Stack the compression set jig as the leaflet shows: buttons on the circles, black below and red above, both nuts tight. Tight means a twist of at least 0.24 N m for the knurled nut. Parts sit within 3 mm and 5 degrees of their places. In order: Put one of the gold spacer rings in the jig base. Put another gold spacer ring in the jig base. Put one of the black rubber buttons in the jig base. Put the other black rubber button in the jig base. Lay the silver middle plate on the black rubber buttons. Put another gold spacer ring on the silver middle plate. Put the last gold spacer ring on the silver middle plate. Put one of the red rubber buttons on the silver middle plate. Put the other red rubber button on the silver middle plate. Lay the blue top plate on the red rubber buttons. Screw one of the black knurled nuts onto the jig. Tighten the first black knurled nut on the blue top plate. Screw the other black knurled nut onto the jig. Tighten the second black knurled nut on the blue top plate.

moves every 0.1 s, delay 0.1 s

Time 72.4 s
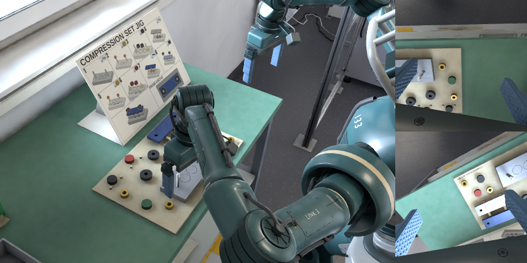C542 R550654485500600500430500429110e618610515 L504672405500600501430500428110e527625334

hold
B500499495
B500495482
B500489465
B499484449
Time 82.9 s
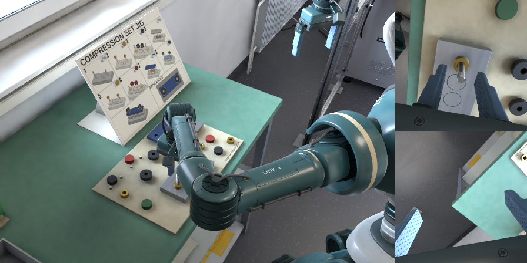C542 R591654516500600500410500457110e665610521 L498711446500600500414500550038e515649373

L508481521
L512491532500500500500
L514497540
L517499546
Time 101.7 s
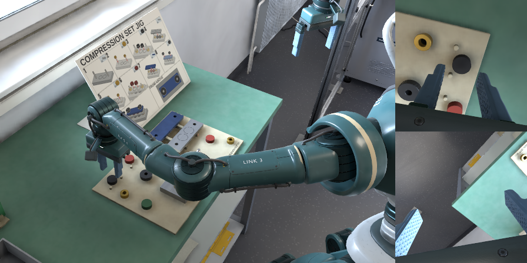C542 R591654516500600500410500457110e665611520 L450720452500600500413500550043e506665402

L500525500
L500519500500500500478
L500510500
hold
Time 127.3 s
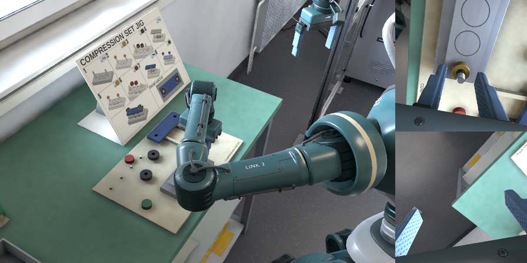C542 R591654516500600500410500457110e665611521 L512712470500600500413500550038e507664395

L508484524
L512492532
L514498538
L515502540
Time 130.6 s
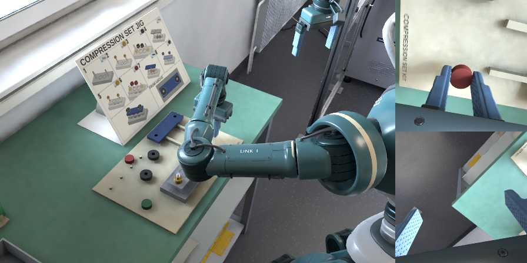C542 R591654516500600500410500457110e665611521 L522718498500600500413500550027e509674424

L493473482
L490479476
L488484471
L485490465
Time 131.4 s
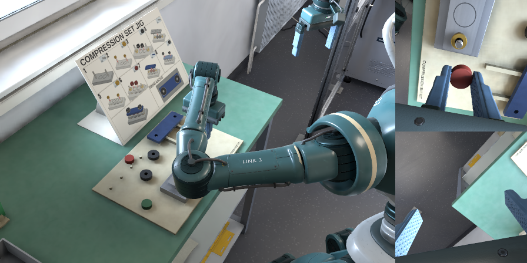C542 R591654516500600500410500457110e665611521 L512705472500600500413500550027e507663396

L488513471
L493520483
L496522491
L499516496
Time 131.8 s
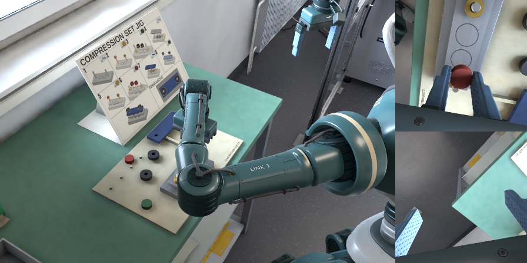C542 R591654516500600500410500457110e665611521 L507711462500600500413500550027e509658386

L499506499
hold
hold
hold
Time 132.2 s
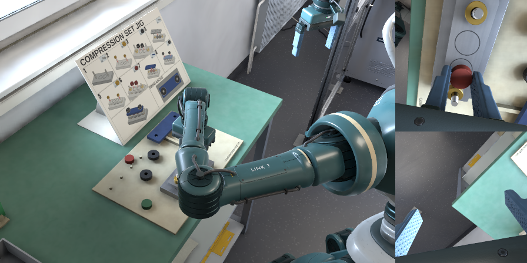C542 R591654516500600500410500457110e665611521 L507714461500600500413500550027e509658386

L500506500
L501511499
L501510499
L500505500500500500516
hold
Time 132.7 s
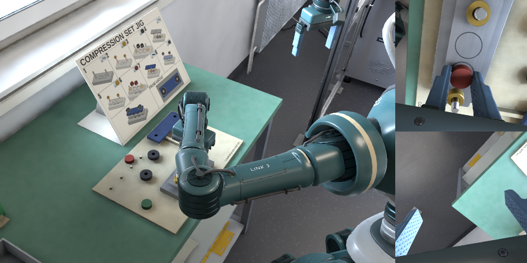C542 R591654516500600500410500457110e665611521 L507717461500600500413500550027e509659386

hold
hold
L500500500
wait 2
L499488500
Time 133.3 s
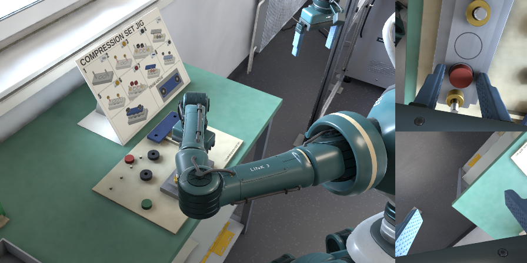C542 R591654516500600500410500457110e665611521 L507718461500600500413500550043e509659386

L497475501
L491471503
L483476505
L471486509
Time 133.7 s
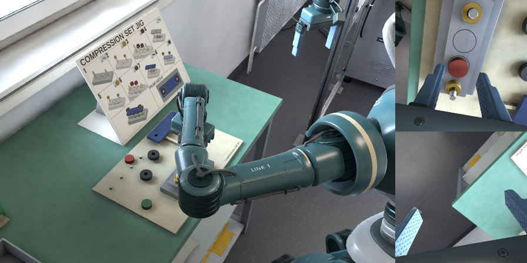C542 R591654516500600500410500457110e665611521 L505709462500600500413500550043e509658387

L461494512
L451499514
L447500515e495508528
L447502514
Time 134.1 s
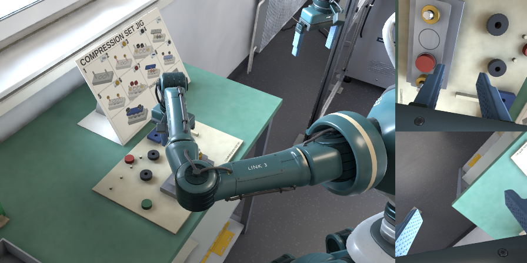C542 R591654516500600500410500457110e665611521 L487706466501600500413501550043e507663396

L451505514
L458510511
L465513510
L473517507
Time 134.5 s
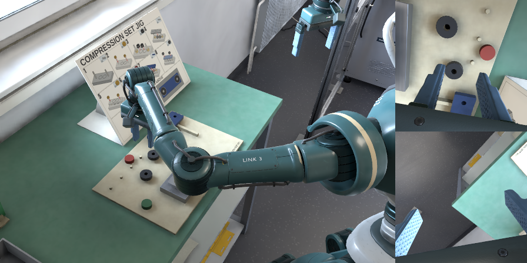C542 R591654516500600500410500457110e665610521 L468708471501600500413501550043e506665409

L479521506
L486523504
L493522502
L497513500
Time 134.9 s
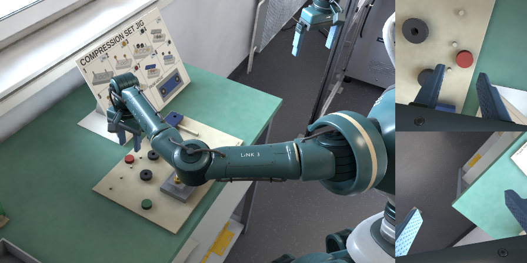C542 R591654516500600500410500457110e665610521 L461717473501600500413501550043e506668414

L499505500
hold
hold
L500511500
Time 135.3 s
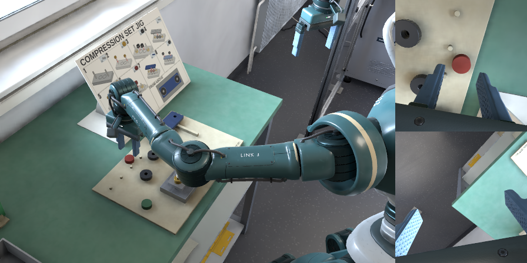C542 R591654516500600500410500457110e665610521 L460719473500600500413500550043e507669414

L500522500
L500525500
L500520500500501500478
L500511499
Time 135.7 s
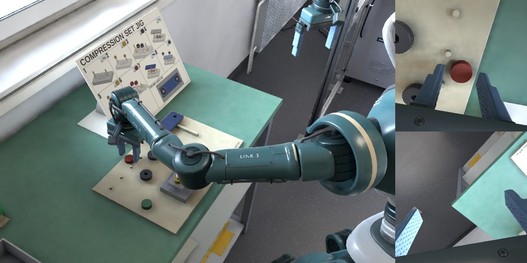C542 R591654516500600500410500457110e665610521 L460728473500600500414500550039e507672415

L500503500
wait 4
L500500500500500500490
hold
hold
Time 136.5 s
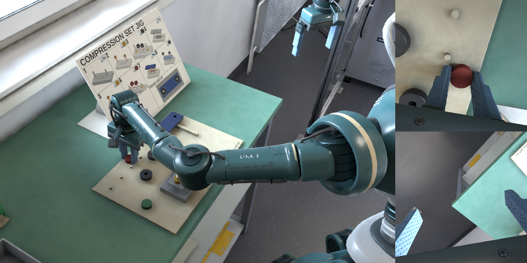C542 R591654516500600500410500457110e665610521 L460729473500600500414500551027e507672415

L500488500
L501475500
L503467499
L506467497
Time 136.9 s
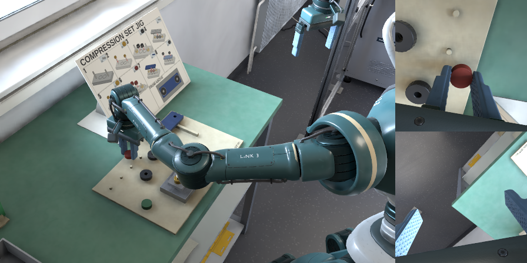C542 R591654516500600500410500457110e665610521 L461721473500600500414500551027e507669413

L511468494
L516471491
L522476489
L526483488
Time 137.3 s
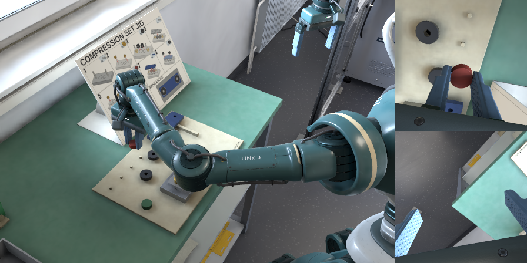C542 R591654516500600500410500457110e665610521 L467708470500600500414499551027e506666406

L530490485
L534494483
L540497480
L545500478
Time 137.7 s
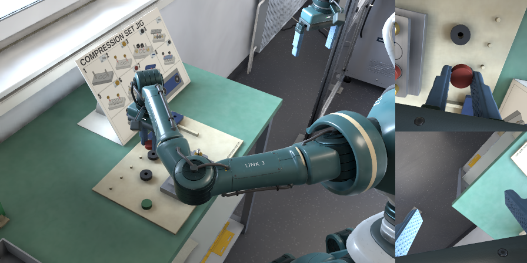C542 R591654516500600500410500457110e665610521 L481705463499600500414499551027e507661393

L545501478
L542503480
L534508483
L525515487
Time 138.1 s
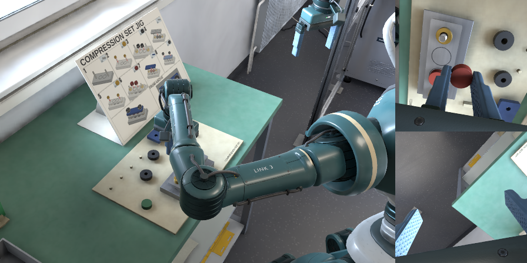C542 R591654516500600500410500457110e665610521 L498706455499600500414499551027e511654381

L515520493
L507521497
L503515499
L501506500
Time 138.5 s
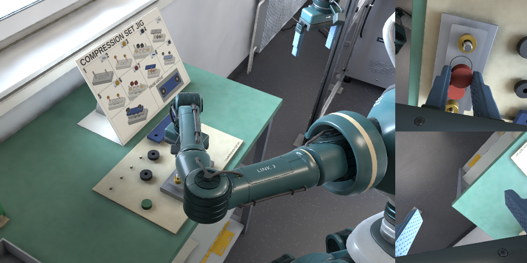C542 R590654516500600500410500457110e665610521 L503714453500600500414500551027e512653379

L500501500
hold
hold
L499506499
L499511499500499500500
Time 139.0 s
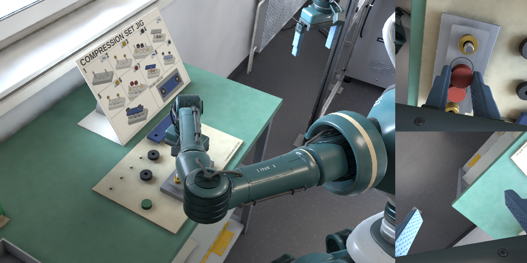C542 R591654516500600500410500457110e665610521 L503715453500600500414500551027e512653379

L499510499
L499505500500500500516
hold
hold
